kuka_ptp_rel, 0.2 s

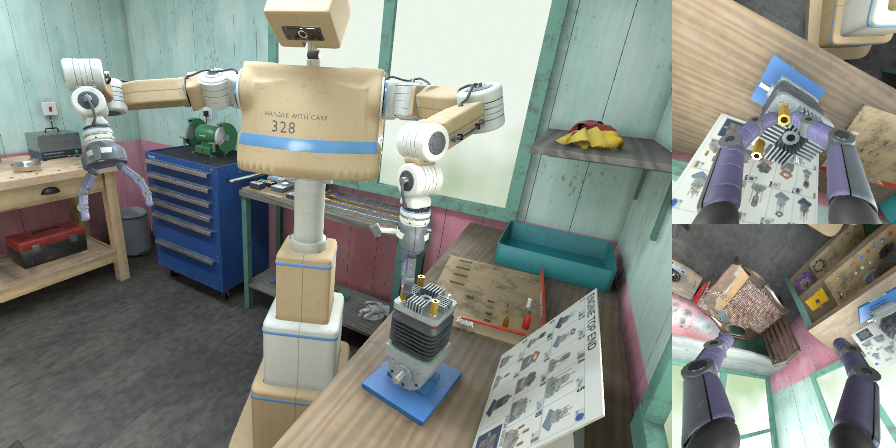R joints 63 71 -47 108 -82 3 15, 405 -373 1211, 30 33 -89, -35 91 22, 120, tips 0 -68 146, 0 68 147. L joints 94 31 -111 84 -72 5 144, 436 283 1105, 0 0 -100, -100 -2 0, 12, tips 0 15 146, 0 -14 147. Torso joints 746. Base. Camera 1174 189 1519, -93 -8 -36, -11 99 6

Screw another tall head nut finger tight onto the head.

L: GRIP(0.0)
L: SET_thumb({thumb_x 0.0, thumb_y -7.0, thumb_z -3.5})
L: SET_index({index_x 0.0, index_y 11.8, index_z -6.4})
